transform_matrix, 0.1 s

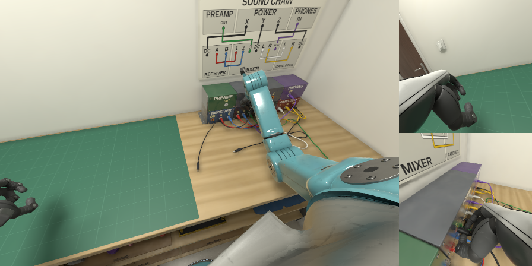R 532 -563 97, 57 0 -82, -35 -91 -24, 7, tips 18 31 106, 18 63 107, 6 44 74. L 525 242 119, 38 -28 -88, -90 -32 -29, 12, tips 17 -28 107, 17 -66 108, 6 -44 74. Base. Head -33 45. Camera 150 -44 510, 59 -39 -71, -55 -84 0
right matrix: 0.745 -0.348 0.569 0.532 -0.425 -0.905 0.001 -0.563 0.515 -0.243 -0.822 0.097; gripper: 0.007; thumb: 0.018 0.031 0.106; index: 0.018 0.063 0.107; middle: 0.006 0.044 0.074
left matrix: 0.198 -0.903 0.382 0.525 -0.905 -0.318 -0.282 0.242 0.376 -0.290 -0.880 0.119; gripper: 0.012; thumb: 0.017 -0.028 0.107; index: 0.017 -0.066 0.108; middle: 0.006 -0.044 0.074
base: 0.000 0.000 0.000
head: -0.577 0.785

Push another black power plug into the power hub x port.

right matrix: 0.745 -0.349 0.569 0.532 -0.425 -0.905 0.001 -0.563 0.515 -0.242 -0.822 0.097; gripper: 0.002; thumb: 0.017 0.035 0.106; index: 0.018 0.060 0.107
head: -0.579 0.785
